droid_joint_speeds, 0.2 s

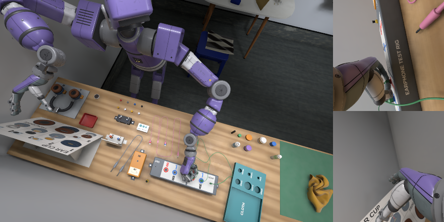R joints 4 133 32 135 -129 70 -13, 529 -229 388, 73 27 -63, 44 -89 12, 96, tips 15 -12 123, 21 106 124, 4 106 125, -13 107 122. L joints 67 70 -72 88 -24 -32 41, 586 492 56, 52 72 -46, -82 57 -4, 2, tips 16 -34 106, 18 -58 107, 6 -44 69, -10 -42 61. Torso joints 431. Base. Camera 615 303 961, -38 -6 -92, -27 96 5

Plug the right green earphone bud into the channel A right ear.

[0.01, 0.00, 0.00, 0.01, 0.00, 0.01, 0.00, 0.00, 0.000, 0.000, 0.000, 0.000, 0.000, 0.000, 0.000, 0.000, 0.000, 0.000, 0.000, 0.000, 0.00, 0.04, 0.00, 0.10, 0.04, -0.05, -0.03, 0.88, 0.002, 0.016, 0.007, -0.001, -0.015, 0.005, 0.000, 0.006, 0.011, 0.000, 0.006, 0.010, 0.000, 0.000, 0.000, 0.00]
